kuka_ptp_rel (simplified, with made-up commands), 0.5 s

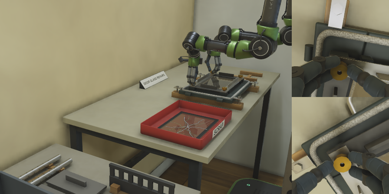R joints -17 -9 104 -27 -65 -134, 454 -153 98, 0 0 -100, -92 39 0, 21, tips 0 -19 144, 12 20 147, -12 19 146. L joints -2 -3 97 39 -88 98, 452 143 93, 0 1 -100, 10 -100 -1, 12, tips 0 17 143, 12 -9 144, -12 -15 146. Torso joints 815. Base. Camera -204 1729 578, 48 -81 -32, -86 -52 2

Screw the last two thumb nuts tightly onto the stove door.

R: PTP_REL {A1 0.18, A2 0.05, A3 -0.62, A4 0.18, A5 0.45, A6 0.27}
R: GRIP(37.2)
R: SET_thumb({thumb_x 0.0, thumb_y -5.4, thumb_z 0.9})
R: SET_index({index_x 0.0, index_y 3.2, index_z 0.0})
R: SET_middle({middle_x 0.0, middle_y 4.4, middle_z 1.1})
L: PTP_REL {A1 -0.72, A2 -1.75, A3 1.79, A4 -2.64, A5 7.40, A6 9.78}
L: GRIP(0.0)
L: SET_index({index_x 0.0, index_y -3.8, index_z 2.4})
L: SET_middle({middle_x 0.0, middle_y 2.8, middle_z -2.1})
